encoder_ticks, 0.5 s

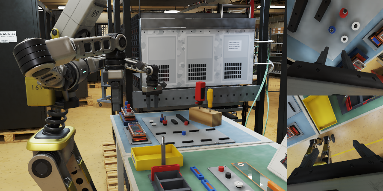R joints -8 105 32 135 -63 96 -129, 272 -297 231, 0 0 -100, 0 -100 0, 110. L joints 104 63 -113 104 -87 79 -17, 428 316 83, 0 0 -100, -83 -55 0, 42. Torso joints 432. Base. Camera 339 -1243 424, 3 98 -17, 100 -3 -2
1952,3238,2415,3579,1328,3138,583,110,3233,2768,761,3237,1063,2942,1855,42,432,0,0,2048

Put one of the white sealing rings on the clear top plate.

1952,3238,2415,3580,1329,3137,584,110,3185,2596,747,3262,1042,2865,1945,42,432,0,0,2048
